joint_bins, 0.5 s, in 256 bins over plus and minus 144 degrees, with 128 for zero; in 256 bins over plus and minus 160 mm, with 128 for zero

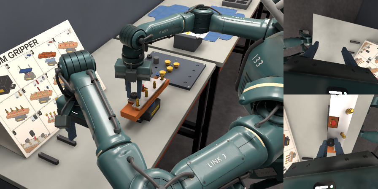R joints 90 2 -84 74 -91 96 -36, 472 57 99, -1 0 -100, -95 -31 1, 23. L joints 90 67 -71 102 93 -108 -56, 435 362 172, 1 2 -100, 100 -2 1, 76. Torso joints 254. Base. Camera 76 758 699, 37 -71 -60, -89 -46 0

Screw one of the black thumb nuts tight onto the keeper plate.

127 128 130 128 126 129 178 0 127 128 129 128 128 128 128 176 130 128 128 128
